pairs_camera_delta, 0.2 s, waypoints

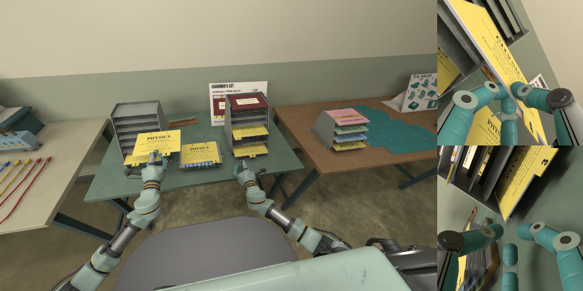R 124 106 816, -15 -52 84, 4 85 53, 18, tips 0 -17 146, 15 9 146, -15 9 147. L -279 37 659, -17 -73 66, 0 -67 -74, 0, tips 0 8 146, 5 -4 146, -5 -5 146. Base. Head -9 47. Camera 719, 0 -68 -73

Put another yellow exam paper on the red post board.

R: position x=+58 y=-12 z=+23 grip=-1 thumb thumb_x=+0 thumb_y=+0 thumb_z=+0 index index_x=+0 index_y=+0 index_z=+0 middle middle_x=+0 middle_y=+0 middle_z=+0 | L: position x=+70 y=-7 z=+8 rotation rx=+0.0 ry=+0.0 rz=+0.1 grip=+43 thumb thumb_x=+0 thumb_y=-30 thumb_z=-22 index index_x=-34 index_y=+21 index_z=-35 middle middle_x=+34 middle_y=+21 middle_z=-36 | base forward=+0 left=+0 turn_left=+0.0
